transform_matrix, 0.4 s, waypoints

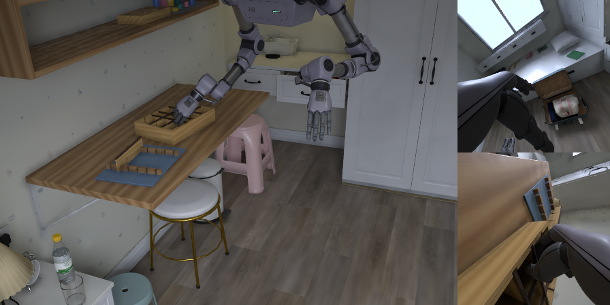R 260 -363 938, 10 -61 -78, 96 27 -9, 4, tips 16 37 124, 21 57 125, 5 54 126, -11 40 63, -27 36 54. L 306 367 1100, 7 -2 -100, -86 -51 -5, 96, tips 15 12 123, 26 -105 124, 5 -106 125, -16 -106 122, -40 -102 103. Base. Camera 1597 1147 1757, -66 -60 -44, -66 75 -4
right matrix: -0.270 0.958 0.100 0.260 0.743 0.273 -0.611 -0.363 -0.613 -0.090 -0.785 0.938; gripper: 0.004; thumb: 0.016 0.037 0.124; index: 0.021 0.057 0.125; middle: 0.005 0.054 0.126; ring: -0.011 0.040 0.063; little: -0.027 0.036 0.054
left matrix: 0.512 -0.856 0.067 0.306 -0.857 -0.514 -0.017 0.367 0.050 -0.049 -0.998 1.100; gripper: 0.096; thumb: 0.015 0.012 0.123; index: 0.026 -0.105 0.124; middle: 0.005 -0.106 0.125; ring: -0.016 -0.106 0.122; little: -0.040 -0.102 0.103
base: 0.000 0.000 0.000

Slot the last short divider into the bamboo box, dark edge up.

right matrix: -0.360 0.917 0.173 0.278 0.705 0.389 -0.594 -0.362 -0.612 -0.092 -0.786 0.985; gripper: 0.015; thumb: 0.015 0.032 0.124; index: 0.022 0.062 0.125; middle: 0.005 0.062 0.125; ring: -0.011 0.040 0.065; little: -0.027 0.037 0.058
left matrix: 0.513 -0.856 0.067 0.306 -0.857 -0.515 -0.017 0.367 0.049 -0.049 -0.998 1.100
